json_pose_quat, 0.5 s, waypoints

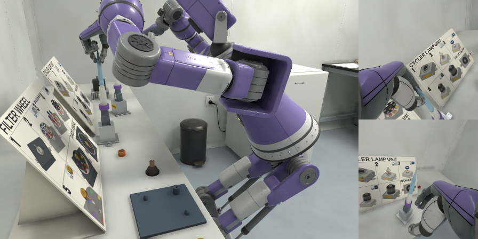R 387 -317 287, 19 26 -95, 82 -58 0, 44, tips 15 17 125, 24 76 125, 6 76 125, -10 40 66. L 531 -35 303, 0 -19 -98, -98 18 -4, 0, tips 16 -35 124, 16 -56 125, 7 -45 63, -10 -43 56. Base. Camera 335 871 423, -8 -93 -36, -100 9 0
{"right": {"position": [0.387, -0.317, 0.287], "rotation": [0.074, -0.876, -0.453, -0.146], "gripper": 0.044, "thumb": [0.015, 0.017, 0.125], "index": [0.024, 0.076, 0.125], "middle": [0.006, 0.076, 0.125], "ring": [-0.010, 0.040, 0.066]}, "left": {"position": [0.531, -0.035, 0.303], "rotation": [0.061, 0.637, -0.765, 0.076], "gripper": 0.000, "thumb": [0.016, -0.035, 0.124], "index": [0.016, -0.056, 0.125], "middle": [0.007, -0.045, 0.063], "ring": [-0.010, -0.043, 0.056]}, "base": [0.000, 0.000, 0.000]}

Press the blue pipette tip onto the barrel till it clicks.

{"right": {"thumb": [0.014, 0.017, 0.125], "index": [0.023, 0.077, 0.125], "ring": [-0.010, 0.041, 0.066]}, "left": {"position": [0.531, -0.036, 0.293], "rotation": [0.061, 0.638, -0.764, 0.072], "thumb": [0.017, -0.051, 0.118], "index": [0.019, -0.039, 0.118], "ring": [-0.010, -0.042, 0.056]}}
